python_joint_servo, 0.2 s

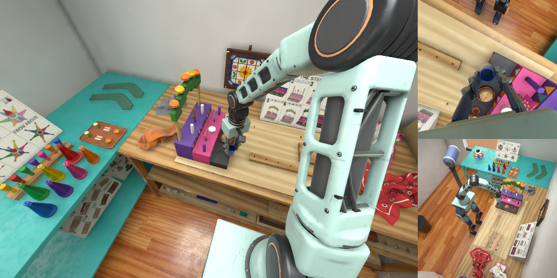R joints -9 34 20 114 -19 36 1, 433 187 134, 0 -1 -100, -65 76 -1, 39. Torso joints 442. Base. Camera -8 158 751, 59 19 -79, 30 -95 0
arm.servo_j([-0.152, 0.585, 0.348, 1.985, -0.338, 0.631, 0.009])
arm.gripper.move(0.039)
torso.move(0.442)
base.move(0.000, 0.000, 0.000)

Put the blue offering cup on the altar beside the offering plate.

arm.servo_j([-0.238, 0.640, 0.338, 1.923, -0.353, 0.637, 0.069])
arm.gripper.move(0.034)
